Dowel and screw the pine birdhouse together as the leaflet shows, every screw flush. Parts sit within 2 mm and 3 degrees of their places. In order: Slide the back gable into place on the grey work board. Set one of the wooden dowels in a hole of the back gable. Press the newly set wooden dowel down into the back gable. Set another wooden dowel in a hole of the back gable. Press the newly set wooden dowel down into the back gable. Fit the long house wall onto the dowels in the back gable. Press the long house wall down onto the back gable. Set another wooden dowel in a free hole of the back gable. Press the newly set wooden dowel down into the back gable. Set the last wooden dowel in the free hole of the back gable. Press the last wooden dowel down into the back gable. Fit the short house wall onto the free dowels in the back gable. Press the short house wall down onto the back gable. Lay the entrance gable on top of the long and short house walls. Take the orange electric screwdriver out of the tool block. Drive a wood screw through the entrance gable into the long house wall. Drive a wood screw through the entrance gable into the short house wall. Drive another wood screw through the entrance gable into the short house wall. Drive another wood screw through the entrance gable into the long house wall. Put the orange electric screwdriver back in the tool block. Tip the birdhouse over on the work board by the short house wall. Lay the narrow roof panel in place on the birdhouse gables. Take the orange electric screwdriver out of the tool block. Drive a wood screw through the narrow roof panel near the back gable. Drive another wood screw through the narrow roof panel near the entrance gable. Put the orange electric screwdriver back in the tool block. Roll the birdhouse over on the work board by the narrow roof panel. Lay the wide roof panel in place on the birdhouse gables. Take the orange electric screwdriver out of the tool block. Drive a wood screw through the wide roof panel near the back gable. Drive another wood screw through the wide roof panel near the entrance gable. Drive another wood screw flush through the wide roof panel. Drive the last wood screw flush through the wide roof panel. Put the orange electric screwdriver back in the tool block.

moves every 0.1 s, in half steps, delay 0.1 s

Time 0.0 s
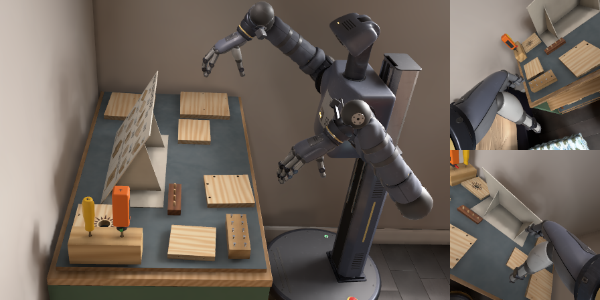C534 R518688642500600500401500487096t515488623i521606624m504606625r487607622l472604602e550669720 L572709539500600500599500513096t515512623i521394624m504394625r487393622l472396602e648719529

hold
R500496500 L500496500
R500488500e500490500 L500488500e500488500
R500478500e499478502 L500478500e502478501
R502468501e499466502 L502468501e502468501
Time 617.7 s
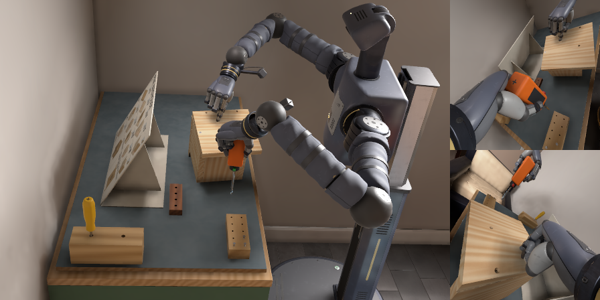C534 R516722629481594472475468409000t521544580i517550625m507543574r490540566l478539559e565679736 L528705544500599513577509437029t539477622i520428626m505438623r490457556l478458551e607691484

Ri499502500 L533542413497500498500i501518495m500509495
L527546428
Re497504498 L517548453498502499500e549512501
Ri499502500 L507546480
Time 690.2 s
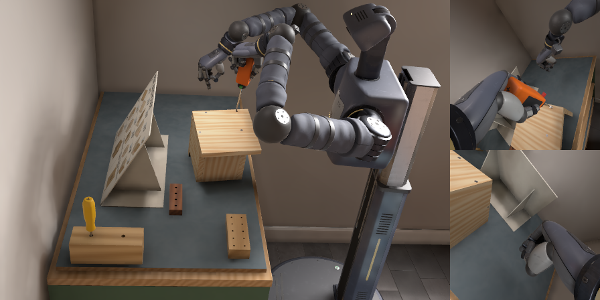C534 R507722686500600500408500461000t521544580i517548624m507543574r490540566l478539559e588673750 L533681633491598519577519439033t528479624i522427625m505433624r490457556l478458551e546669534

hold
hold
L493536507
hold
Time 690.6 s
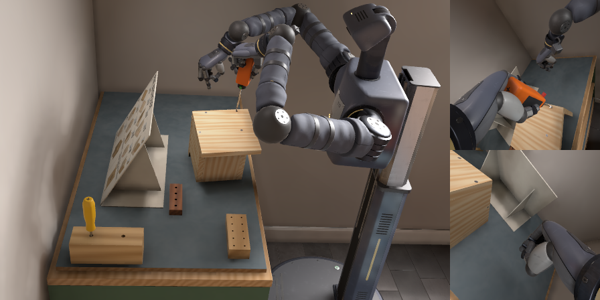C534 R507722686500600500408500461000t521544580i517548624m507543574r490540566l478539559e588673750 L533682633491598519577519439033t528479624i522427625m505433624r490457556l478458551e546669534

hold
L494536508
hold
hold
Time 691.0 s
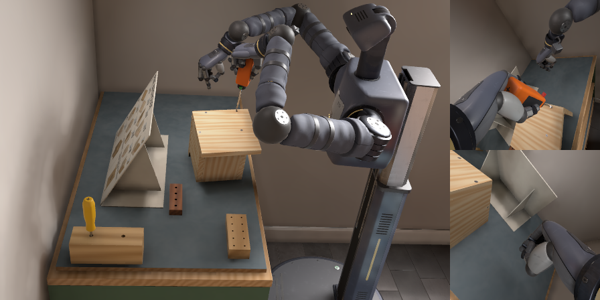C534 R507722686500600500408500461000t521544580i517548624m507543574r490540566l478539559e588673750 L533682633491598519577519439033t528479624i522427625m505433624r490457556l478458551e545670534

L494536508
hold
hold
L494536508
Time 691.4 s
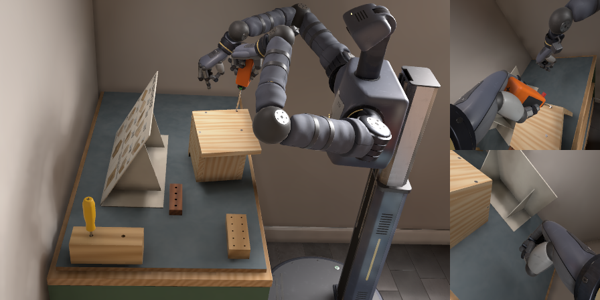C534 R507722686500600500408500461000t521544580i517548624m507543574r490540566l478539559e588673750 L533683633491598519577519440033t528479624i522427625m505433624r490457556l478458551e545670534

hold
hold
L494536508
hold
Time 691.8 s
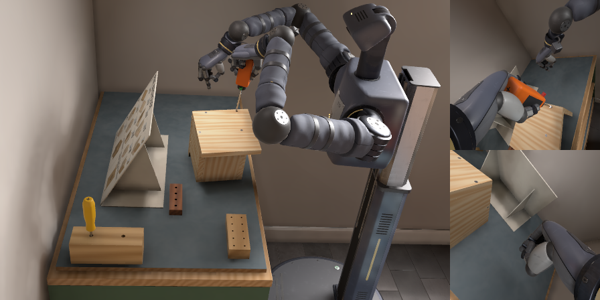C534 R507722686500600500408500461000t521544580i517548624m507543574r490540566l478539559e588673750 L533683633491598519577519440033t529479624i522427625m505434623r490457556l478458551e545670534

hold
L494536508
L494536508
hold
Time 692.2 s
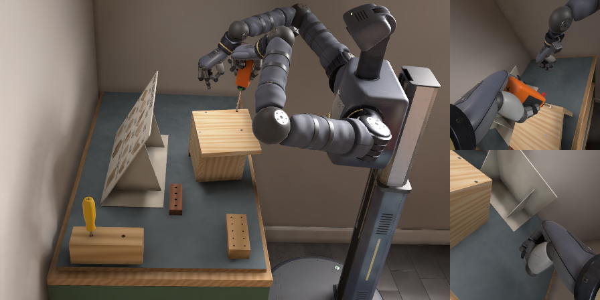C534 R507722686500600500408500461000t521544580i517548624m507543574r490540566l478539559e588673750 L533683634491598519578519440033t529479623i521427625m505434623r490457556l478458551e545670534

L495536506
L494536508
L494536508
L494536508
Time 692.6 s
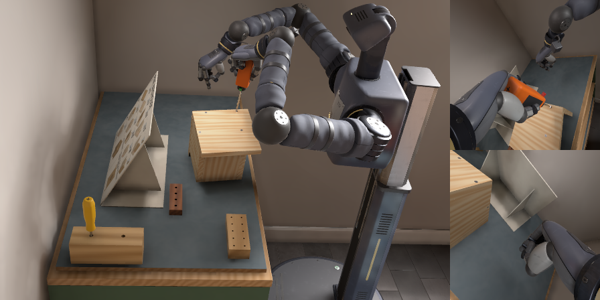C534 R507722686500600500408500461000t521544580i517548624m507543574r490540566l478539559e588673750 L533684634491598519578519440033t529479623i521427625m505434623r490457556l478458551e545670534

hold
L494538508
hold
hold
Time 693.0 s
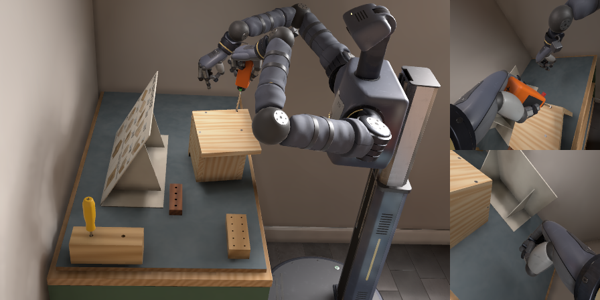C534 R507722686500600500408500461000t521544580i517548624m507543574r490540566l478539559e588673750 L532684634491598519578519440033t529479623i521427625m505434623r490457556l478458551e545670534

hold
hold
L495536506
L495536506
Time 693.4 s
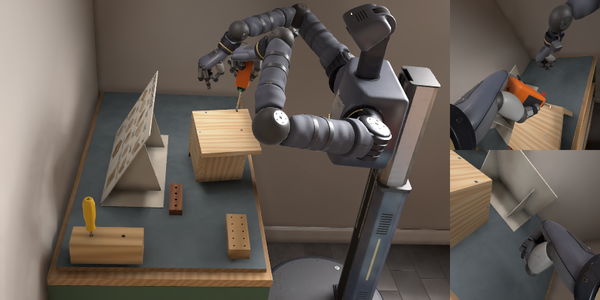C534 R506722686500600500408500461000t521544580i517548624m507543574r490540566l478539559e588673750 L532684634491598519578519440033t529479623i521427625m505434623r490457556l478458551e545670534

L494536508
L494536508
hold
L494538508
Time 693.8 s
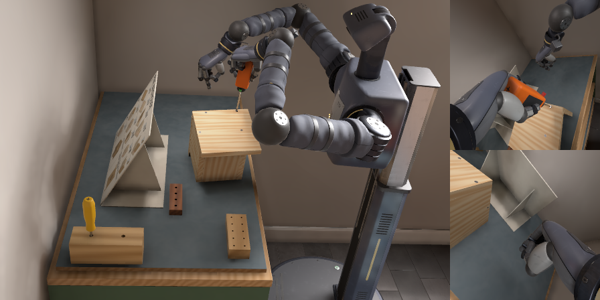C534 R507722686500600500408500461000t521544580i517548624m507543574r490540566l478539559e588673750 L532685634491598519578519440033t529479623i521427625m505434623r490457556l478458551e545671534

hold
hold
hold
hold
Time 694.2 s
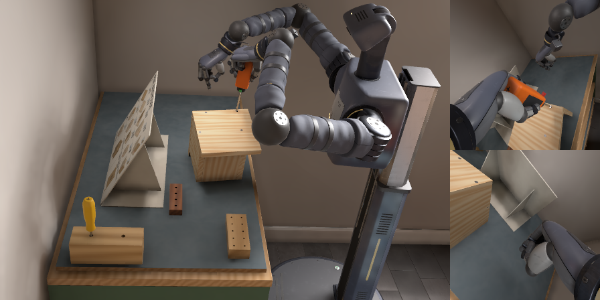C534 R507722686500600500408500461000t521544580i517548624m507543574r490540566l478539559e588673750 L532685634491598519578519440033t530479623i521427625m505434623r490457556l478458551e545671534

L496538509
hold
hold
hold
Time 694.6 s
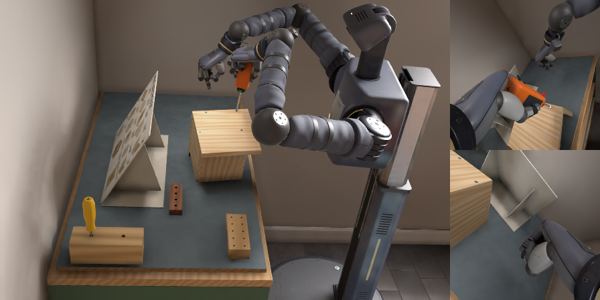C534 R507722686500600500408500461000t521544580i517548624m507543574r490540566l478539559e588673750 L532685634491598519578519440033t530479623i521427625m505434623r490457556l478458551e545671534

L494538508
hold
hold
hold
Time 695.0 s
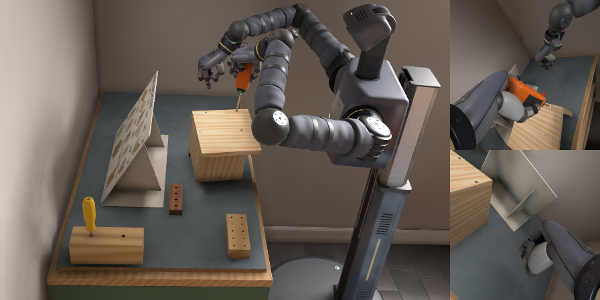C534 R507722686500600500408500461000t521544580i517548624m507543574r490540566l478539559e588673750 L532686634491598519578519440032t531478623i521427625m505435623r490457556l478458551e545671534

L496538509
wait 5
L494540508
hold
hold
hold
L496526505
